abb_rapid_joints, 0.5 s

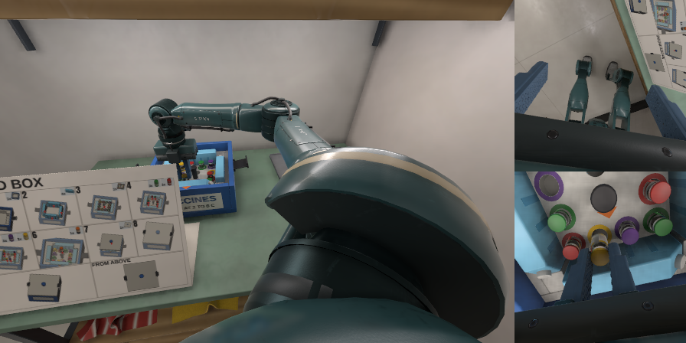R joints 85 54 -85 77 -94 90 77, 531 -371 916, 0 -1 -100, -81 -59 1, 19. L joints 114 22 -78 76 108 -115 60, 469 103 1190, 0 0 -100, 0 -100 0, 110. Torso joints 368. Base. Head -59 38. Camera 74 -74 1309, 41 -68 -61, -86 -51 0
T_ROB_R: MoveAbsJ [84.8,54.0,-85.4,77.3,-93.6,89.9,77.3], vmax, fine, tool0;
T_ROB_R: g_MoveTo 19.3;
T_ROB_L: MoveAbsJ [113.6,21.9,-77.7,75.5,107.7,-115.1,60.0], vmax, fine, tool0;
T_ROB_L: g_MoveTo 110.0;
Set_torso [367.9];
Set_base [0.0,0.0,0.0];
Set_head [-59.1,37.8];

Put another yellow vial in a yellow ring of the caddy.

T_ROB_R: MoveAbsJ [81.8,53.7,-86.1,76.8,-94.6,86.5,77.2], vmax, fine, tool0;
T_ROB_R: g_MoveTo 11.4;
Set_base [0.0,0.1,0.0];
